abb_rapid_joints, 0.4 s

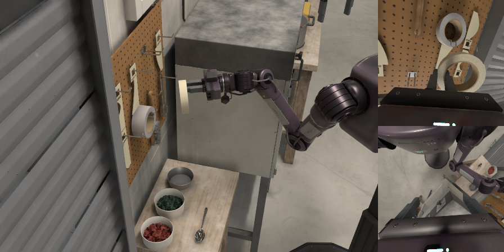R joints 163 5 -121 75 59 109 -64, 303 57 814, 0 0 -100, 0 100 0, 110. L joints 26 -9 25 129 55 -31 -51, 433 571 610, 42 91 -7, -90 40 -13, 16. Torso joints 886. Camera -647 1151 1422, 68 -38 -63, -49 -87 0
T_ROB_R: MoveAbsJ [163.4,4.8,-120.6,75.2,59.2,109.4,-64.3], vmax, fine, tool0;
T_ROB_R: g_MoveTo 110.0;
T_ROB_L: MoveAbsJ [25.9,-9.3,24.6,128.8,55.3,-30.8,-50.8], vmax, fine, tool0;
T_ROB_L: g_MoveTo 15.5;
Set_torso [886.1];

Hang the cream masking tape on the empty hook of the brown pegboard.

T_ROB_R: MoveAbsJ [163.4,4.8,-120.5,75.1,59.1,109.5,-64.3], vmax, fine, tool0;
T_ROB_L: MoveAbsJ [30.7,-7.4,19.9,125.7,49.9,-39.4,-53.5], vmax, fine, tool0;
T_ROB_L: g_MoveTo 0.0;
